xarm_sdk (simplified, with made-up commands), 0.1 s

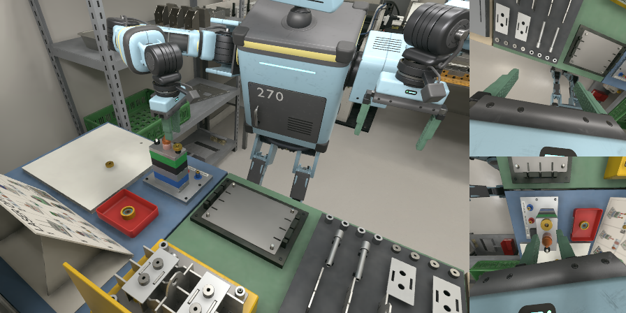R 411 -237 217, 0 0 -100, 99 11 0, 34. L 371 290 342, 0 0 -100, 0 -100 0, 110. Base. Camera 950 191 648, -73 -31 -61, -42 91 3
right.set_servo_cartesian([411.0, -237.4, 216.8, 179.9, -0.1, 96.6])
right.set_gripper_position(264)
left.set_servo_cartesian([371.0, 290.5, 342.1, 179.9, -0.2, 0.1])
left.set_gripper_position(850)
base.move(0.0, 0.0, 0.0)

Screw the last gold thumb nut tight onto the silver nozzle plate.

right.set_servo_cartesian([412.9, -268.7, 217.8, 179.9, -0.1, 116.1])
right.set_gripper_position(303)
left.set_servo_cartesian([370.9, 290.1, 342.5, 179.9, -0.1, 0.1])
